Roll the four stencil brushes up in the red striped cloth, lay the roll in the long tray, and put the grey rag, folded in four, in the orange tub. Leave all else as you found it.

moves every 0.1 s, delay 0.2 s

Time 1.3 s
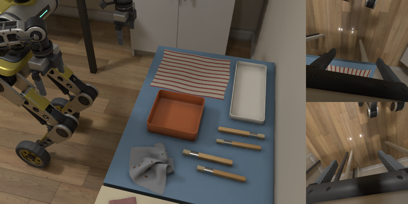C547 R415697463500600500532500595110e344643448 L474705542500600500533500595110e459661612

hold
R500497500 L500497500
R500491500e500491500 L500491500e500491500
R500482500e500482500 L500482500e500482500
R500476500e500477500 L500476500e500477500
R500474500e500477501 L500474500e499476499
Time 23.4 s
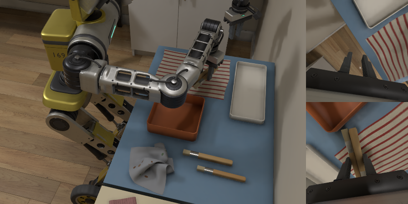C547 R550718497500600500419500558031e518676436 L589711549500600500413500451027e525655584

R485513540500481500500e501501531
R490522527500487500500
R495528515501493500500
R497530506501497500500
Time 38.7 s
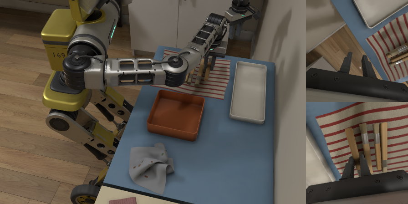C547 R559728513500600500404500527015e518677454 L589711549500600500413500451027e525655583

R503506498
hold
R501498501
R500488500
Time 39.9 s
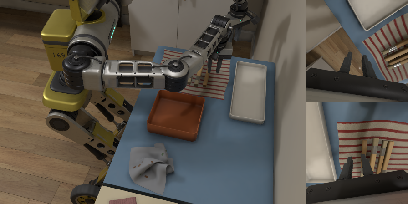C547 R563722498500600500400500491026e519674440 L586718542500600500413500451027e526657582

R508505466499475500500 L497506494
R505503480499485500500
R502500493
hold
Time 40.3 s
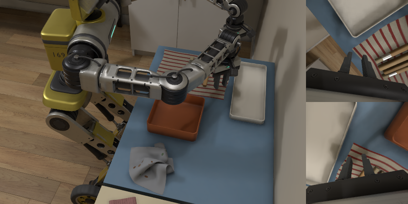C547 R567724482500600500412500453026e517673430 L583724536500600500413500451027e527659581

R500500500500500500500
hold
R500502500 L500502500
R502513500500499500500 L500513500500497500500
R503525499500498500500 L500525499500494500500
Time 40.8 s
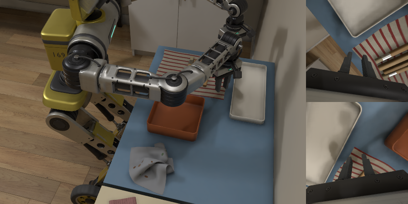C547 R567724482500600500413500451026e517673430 L583724536500600500413500451027e527659581

R502528499500498500500 L501528499500495500500
R501523499 L500523500500497500500
R500513500 L500513500
R500505500500500500493 L500505500500500500493
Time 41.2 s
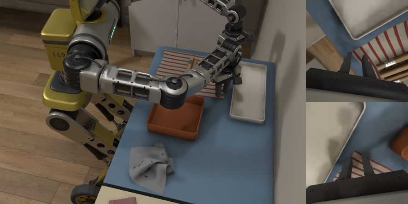C547 R568733481500600500414500449026e517679431 L583733536500600500416500446027e528664580

L499503499
R500503501500500500490 L498503499500500500490
R499503502500500500492 L497503499500500500492
R499503502500500500492 L497503499500500500491
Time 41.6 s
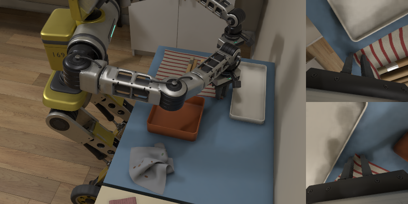C547 R568735481500600500414500449015e517679431 L583735535500600500416500445017e528664580

L496503498
R499503501500500500495 L496503499501500501495
L496503498
R499503501 L497503499
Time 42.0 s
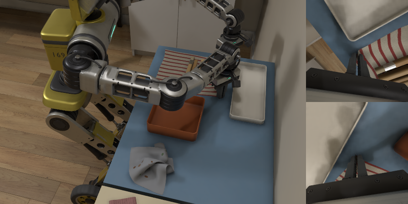C547 R568735482500600500414501449002e517679431 L581735535500600499416500445002e528664581

R499503501 L497503499
L498503500500500500500
hold
hold
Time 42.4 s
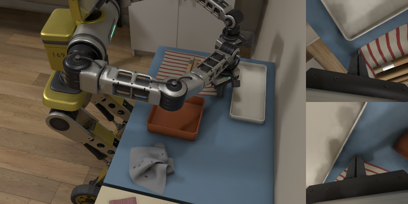C547 R568735482501600500414501449002e517679431 L580735534500600500416500445002e528663581

R495491503499507501500 L496491501500507501500
R490480505500515501500 L492479501500516501500
R484474506500525500500 L486474502500526500500
R480479506500533500500e498490490 L480479504500532500500
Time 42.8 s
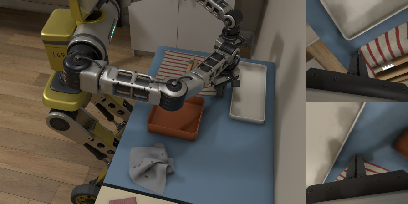C547 R566732483500600500411500455002e517678430 L579732534500600500413500451002e527661582

R477485508500536500500 L477485506500536500500
R475490509500537501500 L475489507500537500500e489492520
R472495509500536501500 L471495507500536501500e488495521
R469498510500536501500 L468498508500535501500e487497522
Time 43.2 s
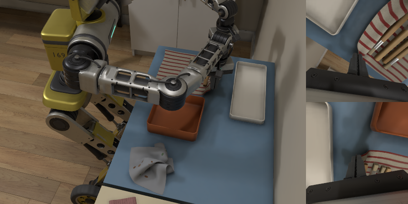C547 R558724486501600500400501500002e516675427 L571724536501600500400501497002e523657591

R466500511500534500500 L466501509500533501500
R465503511500533500500 L465503509500532500500
R466504510500532501500 L465504509500531500500
R467505510500530501500 L466505509500530501500
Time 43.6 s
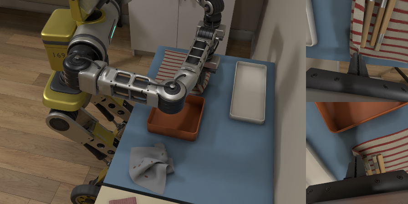C547 R544723490501600500413501549002e515677425 L557723540500600500411500545002e517657600

R469508509500526501500 L469508508500525501500
R473513508500520500500 L474513507501520500500
R479516506500514500500 L479516505501514500500
R484517505501509501500 L484516504500509501500
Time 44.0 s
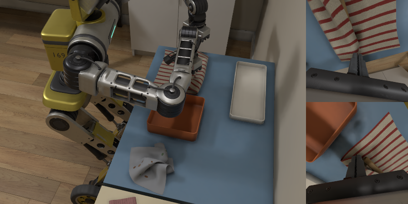C547 R531726494500600500439500579002e515681425 L543726543500600500436501577002e511659608

R491511503 L491511502
R497504501500501500500
hold
L500500501
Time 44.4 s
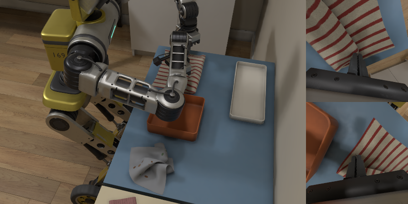C547 R525732496500600500448499586002e514684425 L538731544500600500445500584002e510662609

hold
hold
hold
hold
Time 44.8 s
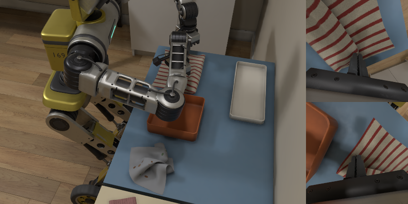C547 R525732496500600500448500586002e514684425 L538731544500600500445500584002e510662609

hold
R500500500500501500520 L500499500500500500520
R500499500
R500498500 L500498500
R499496500500499500500 L499496500500499500500e499494500
R493487501500493500500e502489500 L494487502500494500500
R486478502500486500500 L487478504500487500500
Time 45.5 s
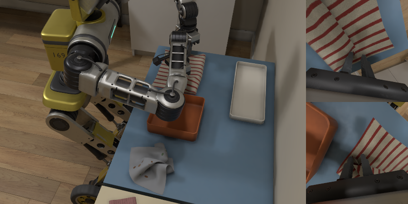C547 R525731496500600500449500586022e514684425 L538731545500600500445500583022e509661609

R482480503500475500500 L483480507500476500500
R482489503500466500503 L482489508500467500503
R483496503500461500500 L484496508500462500500
R484499502500460500500 L485499508501461500500
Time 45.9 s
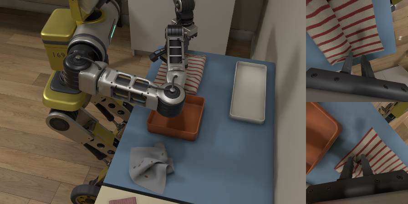C547 R519724497500600500428500569022e515679426 L532724547500600500425500566022e504658614

R484501502499461500500 L485501508500461501500
R484501502499461500500 L485501508500462500500
R484500502500460500500 L485501508500462500500e488500508
R485500502500460500500 L486501507500461500500e488499508
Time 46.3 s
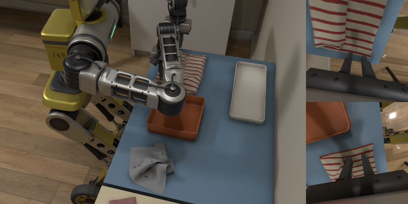C547 R512723498500600500402500518025e516679427 L525723550500600500401500516025e499660618

R485501502500461500503 L485501507500461501500
R485501502500463501500 L486501508500464501500
R490501501500476501500 L491500505500477500500
L497500502500491500500
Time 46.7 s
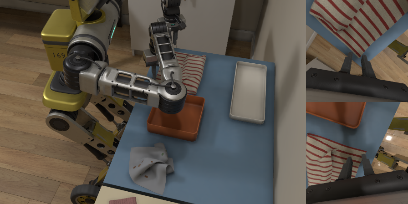C547 R506724499501600500408501461028e516679428 L519724553500600500408500461025e494660621

L500500500
hold
hold
hold
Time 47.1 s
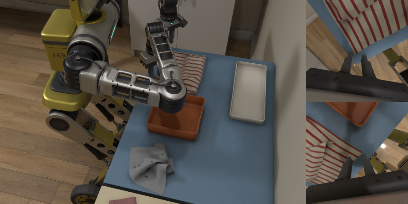C547 R504724499500600500415500448028e516679428 L518724554500600500415500448025e493661622

R499513500500502500500 L500513500500497500500
R498526501500504500500 L501526500500495500500
R499529501 L501529500500496500500
R500523501 L500523500
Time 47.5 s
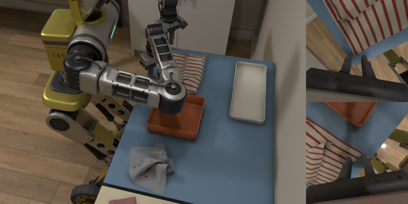C547 R504729499500600500413500451028e516682428 L518729554500600500417500445025e494662621

R500513500500501500500 L500513500
R500504500500501499492 L500505500500500500495
R501503500500500500500
R503503501500500501492 L501503499501500500492
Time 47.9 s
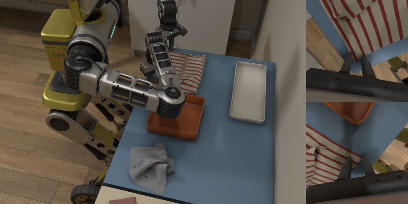C547 R504735499501600500412501452020e515685428 L518735554500600500417500444020e495664621

R504503502
R504503501499500500496 L502503499500500500495
R504503502 L502503499
R504503501499500500495 L502503499500500501495
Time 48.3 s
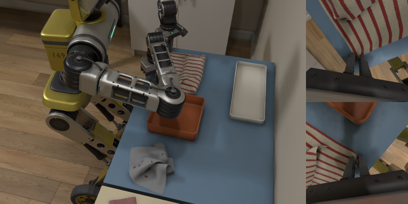C547 R505735500500600500412500452007e515685429 L518735553500600500417500444006e496664620

R505503501
R504503501 L501503499
R503503501
L501503500500500500500
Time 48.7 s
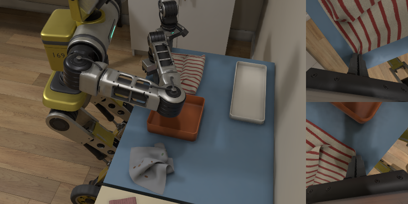C547 R506735501500600500412500452002e516685429 L518735553500600500417500444002e497664620

hold
hold
R506489499500504500500 L507488498500504500500e503491497
R512475498500509500500 L514474495500509500500
R521467496500519500500 L522467492500519500500
